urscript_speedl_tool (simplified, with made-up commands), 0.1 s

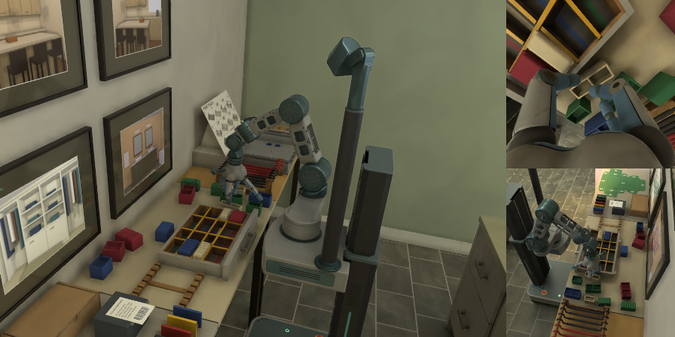R -31 874 1634, -2 100 3, 27 -3 96, 55, tips 0 -37 157, 9 0 154, 0 37 157, -127 0 135. Base. Camera 1749, 3 41 91, 100 -7 0

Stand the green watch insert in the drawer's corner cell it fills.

speedl(in_tool([0.112, 0.170, 0.010, -0.03, 0.07, 0.04]), a=5)
rq_move(167)
set_thumb([0.000, 0.000, 0.000])
set_index([-0.042, 0.000, -0.034])
set_middle([0.000, 0.000, 0.000])
set_ring([0.000, 0.000, 0.000])
set_base([0.000, 0.000, 0.00])
